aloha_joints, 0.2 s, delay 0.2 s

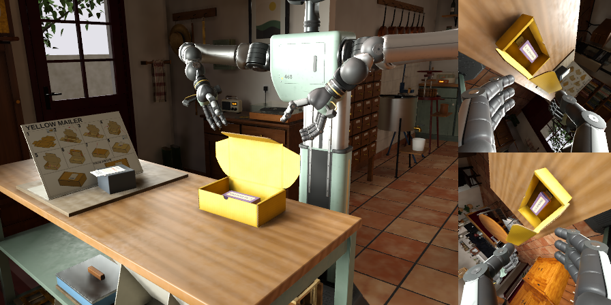R joints 112 77 -112 132 -42 14 -74, 448 -163 289, 22 67 -71, -62 -46 -63, 67, tips 0 -43 145, 23 41 146, 0 42 147, -23 42 147. L joints 111 76 -111 132 -43 14 -72, 452 158 292, 22 -67 -71, 63 -45 62, 68, tips 0 45 145, 23 -42 147, 0 -42 147, -23 -42 146. Torso joints 824. Base. Camera 1476 726 510, -75 -61 -25, -63 78 -3
[1.941, 1.334, -1.936, 2.302, -0.743, 0.248, -1.264, 0.54, 0.000, 0.045, 0.145, 0.023, -0.042, 0.147, 0.000, -0.042, 0.147, -0.023, -0.042, 0.146, 1.956, 1.350, -1.960, 2.308, -0.739, 0.253, -1.293, 0.53, 0.000, -0.043, 0.145, 0.023, 0.041, 0.146, 0.000, 0.042, 0.147, -0.023, 0.042, 0.147, 0.824, 0.000, 0.000, 0.000]

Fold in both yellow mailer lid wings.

[2.006, 1.303, -1.987, 2.328, -0.742, 0.222, -1.173, 0.55, 0.000, 0.044, 0.145, 0.023, -0.042, 0.147, 0.000, -0.042, 0.147, -0.023, -0.042, 0.147, 2.035, 1.293, -2.016, 2.344, -0.745, 0.209, -1.145, 0.54, 0.000, -0.044, 0.145, 0.023, 0.042, 0.146, 0.000, 0.042, 0.147, -0.023, 0.042, 0.147, 0.822, 0.000, 0.000, 0.000]
